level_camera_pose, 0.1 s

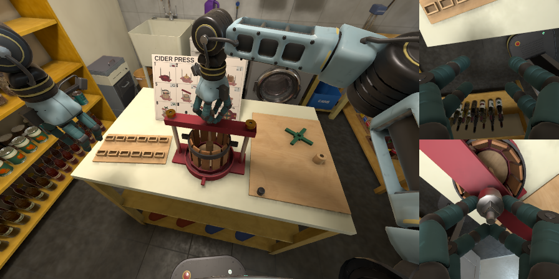R 9 328 365, 1 100 1, 81 -1 59, 23, tips 18 -18 131, 19 21 131, -19 5 126, -19 -5 126. L -324 316 268, 0 100 0, 94 0 -34, 43, tips 19 30 131, 19 -30 131, -19 -29 131, -19 29 131. Base. Head -4 50. Camera 1421, 0 77 64, 100 0 0
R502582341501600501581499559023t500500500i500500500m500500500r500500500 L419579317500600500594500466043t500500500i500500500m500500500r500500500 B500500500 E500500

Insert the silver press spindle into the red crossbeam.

R500582341501600500600499500008t500528486i500456471m500476483r500524483
